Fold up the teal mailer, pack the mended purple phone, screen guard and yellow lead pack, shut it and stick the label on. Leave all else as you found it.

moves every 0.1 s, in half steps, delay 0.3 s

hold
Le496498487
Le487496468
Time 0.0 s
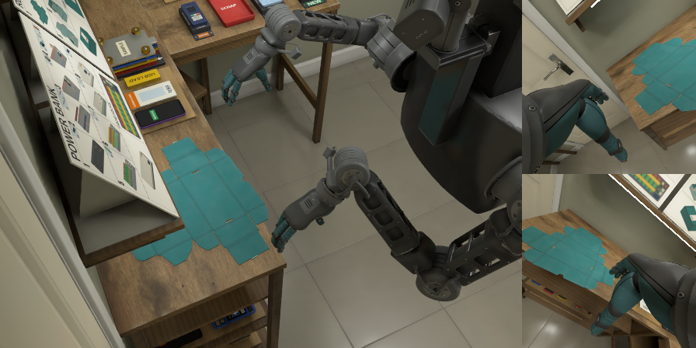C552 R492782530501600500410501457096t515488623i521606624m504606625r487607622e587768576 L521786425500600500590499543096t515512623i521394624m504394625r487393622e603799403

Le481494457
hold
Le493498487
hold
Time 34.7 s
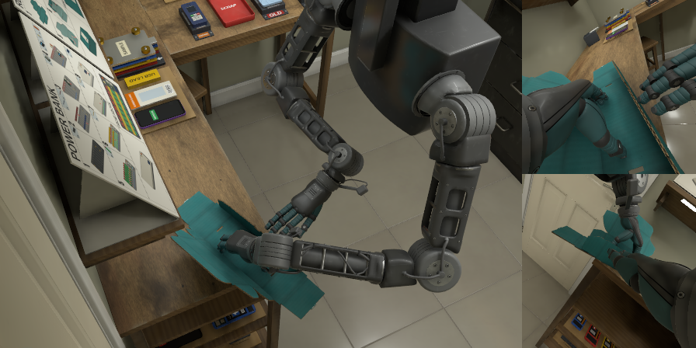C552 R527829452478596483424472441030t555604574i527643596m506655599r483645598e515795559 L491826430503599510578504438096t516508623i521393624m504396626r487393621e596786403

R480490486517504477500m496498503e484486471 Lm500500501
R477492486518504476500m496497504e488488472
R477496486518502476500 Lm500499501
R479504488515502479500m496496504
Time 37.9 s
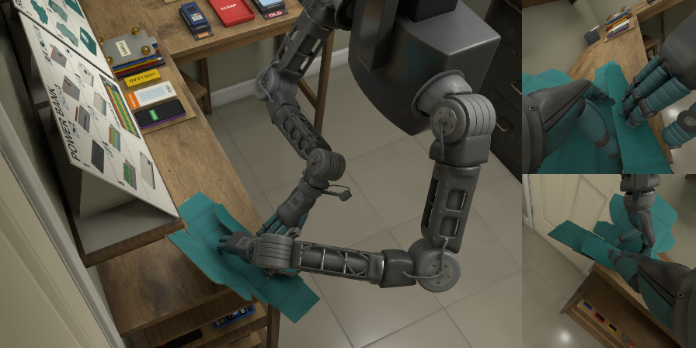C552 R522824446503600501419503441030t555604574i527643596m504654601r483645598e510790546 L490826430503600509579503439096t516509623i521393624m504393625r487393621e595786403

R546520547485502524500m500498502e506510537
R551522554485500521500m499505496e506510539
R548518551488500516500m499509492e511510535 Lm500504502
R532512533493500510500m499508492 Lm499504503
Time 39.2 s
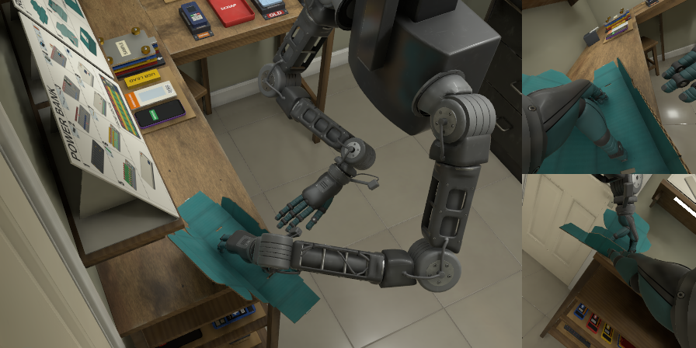C552 R534828458478596485421474445029t555604574i527643596m505653602r483645598e513794557 L491826430503599510578504438096t515512623i521393624m505394626r487393621e596786403

hold
R514466477500504497500 L507520504491500497500
R518432459500504494500 L509518505487500502500m499502501
R483428481497492480500 L511518503484500502500m499500501
R430444524492480470500e432472576 L510516504485500505500
R395460557489474465500e410452630 L504514507486500506500t500502499
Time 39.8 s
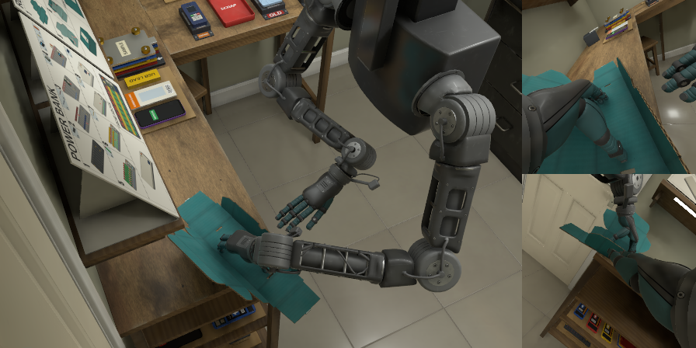C552 R535825457479597485420474446029t555604574i527643596m505653602r483645598e514794555 L491826431502600508578504438096t515513623i521393624m504395625r487393621e596786403

R391470567487472462500e418434654 L506514506487500507500t500502499
R394472567485470461500e431416658 L509512503486500509500
R394474564485470461500e446402642 L509512503487500507500t501500500
R401476557485476464500e463404614 L507512501492500503500
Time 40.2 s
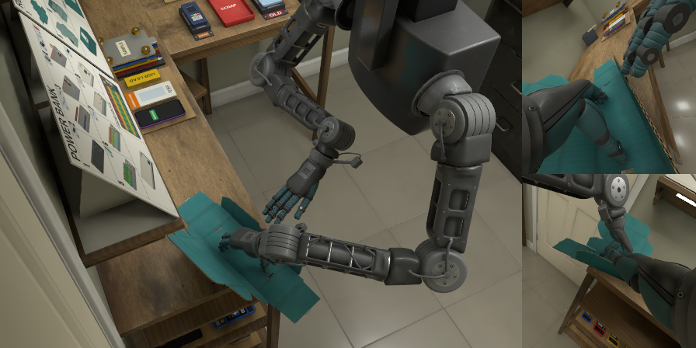C552 R524813459500598480424487437029t555604574i527643596m505653602r483645598e504789566 L491827431495600499578503438096t515513623i521393624m504394626r487393621e599786402

R406482548487480468500 Lt502499500m500500499
R405488539485486469500 Lt502498500
R392498523480496469500 Lt503498501
R383508509477506469500e504498510 L506510500500500500500t503496501
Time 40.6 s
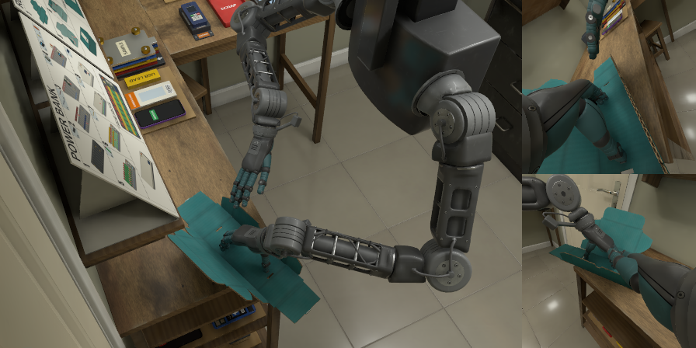C552 R503807472531591473437499422029t555604574i527643596m505653602r483645598e492769596 L491827431489599491578503437096t514513622i521393624m503394626r487393621e602786403

R380518495475516471500e511530488 Lt503495502m501500501
R382526487474522472500 L506510500
R382528484474522472500
R401524488478520476500
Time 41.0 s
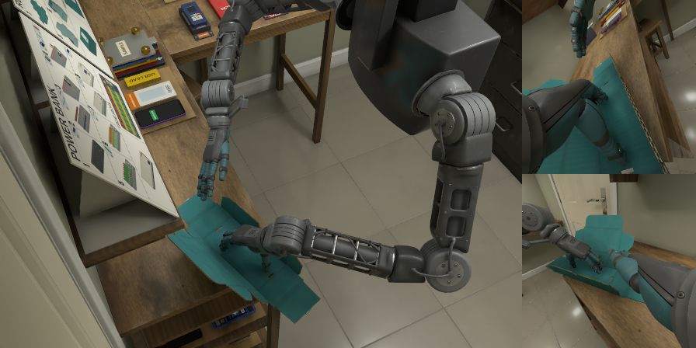C552 R480806477551578463441501419029t555604574i527643596m505653602r483645598e490760603 L492827431490599491578502437096t514513622i521393624m503394625r487393621e602786403

R448514494 Lt503497500
R489506500497504497500
Lm500502500
Lt503497501
